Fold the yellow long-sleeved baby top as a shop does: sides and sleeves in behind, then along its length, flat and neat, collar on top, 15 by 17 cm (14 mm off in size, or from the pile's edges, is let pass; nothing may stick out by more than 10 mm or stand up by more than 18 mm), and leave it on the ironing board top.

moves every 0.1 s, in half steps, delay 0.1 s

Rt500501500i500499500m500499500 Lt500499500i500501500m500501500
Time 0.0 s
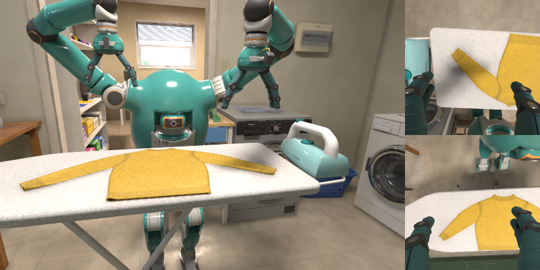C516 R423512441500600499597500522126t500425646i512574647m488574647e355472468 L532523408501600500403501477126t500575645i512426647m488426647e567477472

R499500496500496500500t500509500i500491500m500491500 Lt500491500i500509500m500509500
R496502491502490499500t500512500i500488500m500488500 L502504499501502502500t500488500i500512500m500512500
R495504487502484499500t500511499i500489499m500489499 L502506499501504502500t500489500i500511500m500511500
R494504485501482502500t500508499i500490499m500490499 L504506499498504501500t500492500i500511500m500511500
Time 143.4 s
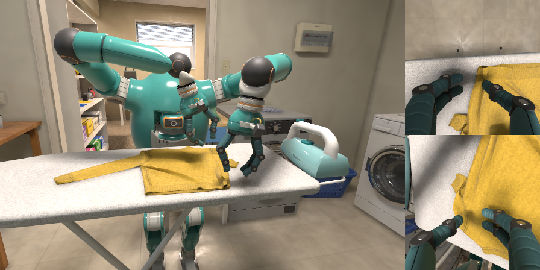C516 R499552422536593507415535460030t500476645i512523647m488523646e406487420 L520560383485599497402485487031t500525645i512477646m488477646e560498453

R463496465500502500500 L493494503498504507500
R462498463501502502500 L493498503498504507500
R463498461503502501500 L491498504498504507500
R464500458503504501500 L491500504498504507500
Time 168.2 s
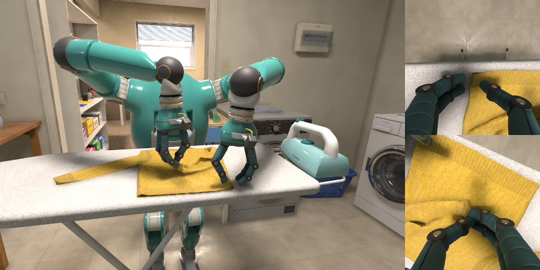C516 R479561394505600500420504440000t500497644i512502646m488505647e406493418 L518566380494600499402494484024t500521645i512480646m488480646e553501449

L491516499
L494516500
L498510501
hold
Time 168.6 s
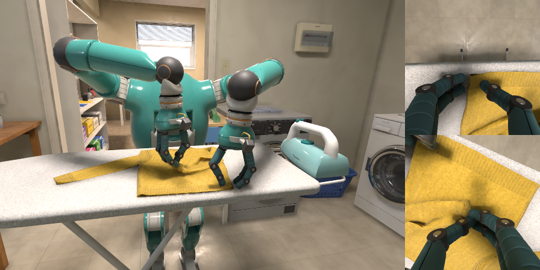C516 R479561394505600500420504440000t500497644i512502646m488505647e406493418 L517569380494600499402493484024t500521645i512480646m488480646e553502448

L500504500
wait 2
L497504499t500496500i500504500m500504500
L496504500e492494497
L493504498t500496500i500504500
L491504499t500496500i500504500m500504500
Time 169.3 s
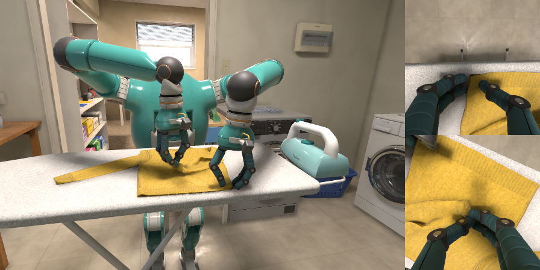C516 R479561394505600500420504440000t500497644i512502646m488505647e406493418 L517569380494600499402494484018t500518645i512483646m488483646e552502448

L493504498t500496500i500504500
L493502498t500496501i500504501m500503501
L493502498t500496501i500504501m500503501
L493502498t500495500i500504500m500504500
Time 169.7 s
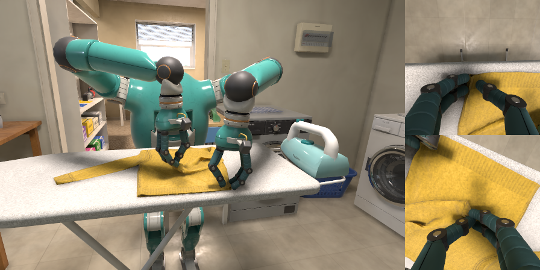C516 R479561394505600500420504440000t500497644i512502646m488505647e406493418 L515569380494600499402494484010t500513645i512487646m488486646e551501448

L493504498t500494500i500506500m500505500
L494504500t500494500i500506500m500505500
Lt500495500i500505500m500505500
Lt500494500i500506500m500506500
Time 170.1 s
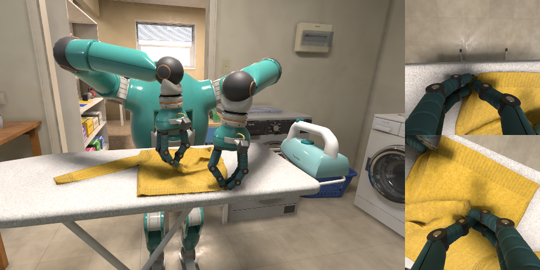C516 R479561394505600500420504440000t500497644i512502646m488505647e406493418 L514569380494600499402493484000t500507646i512492647m488490647e551501447

Lt500499499i500507499m500506499
Lm500507499
Lt500496498i500504498m500503498
Lt500485494i500510495m500510495
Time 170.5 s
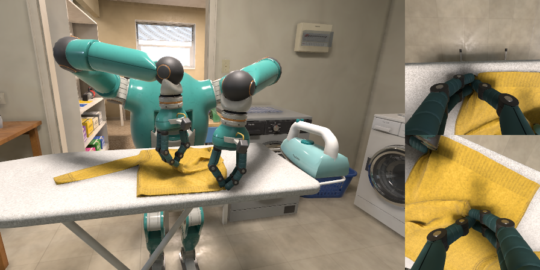C516 R479561394505600500420504440000t500497644i512502646m488505647e406493418 L514569380493600498402493484000t500508646i512496648m488493648e551501447

Lt500475487i500517490m500517491
Lt500471482i500522488m500522488
Li500518490
hold
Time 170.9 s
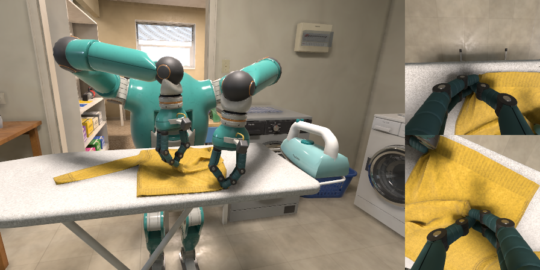C516 R479561394505600500420504440000t500497644i512502646m488505647e406493418 L514569380493600499402493484000t500504646i512502644m488493647e551501447

R496500500 L500502500i500514491
R491500499
R486500497 L500500500501500497500
R484500498502498499500 L500498500
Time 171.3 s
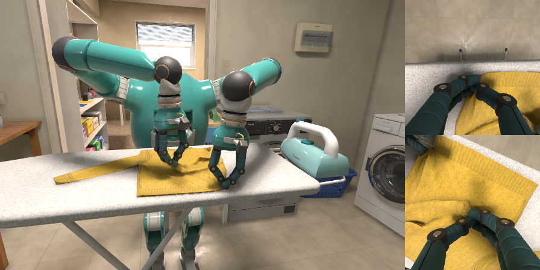C516 R478560394505600500420504440000t500497644i512502646m488505647e405493418 L513569380494600499402493484000t500503645i512504644m488493647e550501447

R482500498 L499496498500500496500
R480500499 L497496499500500496500
R480500499499500498500 L496496500500500496500
R480500497 L498494501500500496500
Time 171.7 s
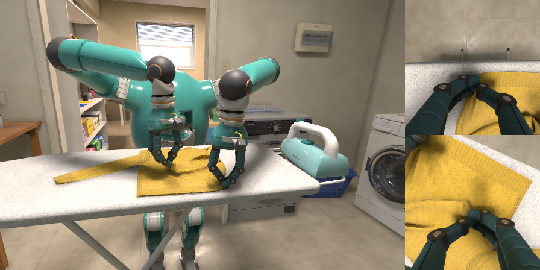C516 R474560393506600501421505439000t500497644i512502646m488505647e402493418 L513568380496600499401496484000t500503645i512504644m488493647e549501447

R478500498 L497492499502500493500
R478502498502500499500 L496492500502500493500
R476500499501500497500 L493494498502500493500
R476500499 L493492498502500493500
